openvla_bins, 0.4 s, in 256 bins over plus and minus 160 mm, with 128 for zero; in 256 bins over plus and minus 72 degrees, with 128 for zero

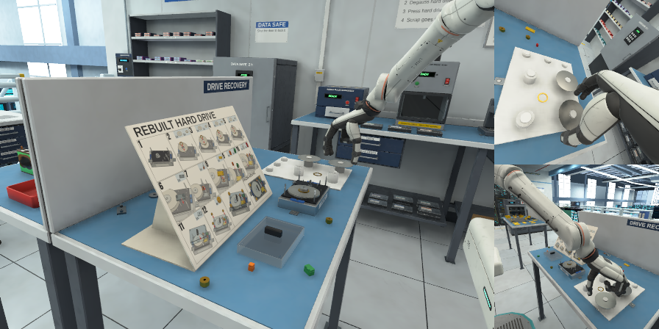R 357 -36 1120, -4 95 31, -51 -29 81, 103, tips 22 4 177, 33 128 178, 9 129 178, -14 57 94, -30 56 85. Base. Camera 369, 4 -95 -31

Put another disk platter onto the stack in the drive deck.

133 127 136 128 125 127 192 128 128 128 128 128 128 128 128 128 128 128 128 128 128 128 128 128 128
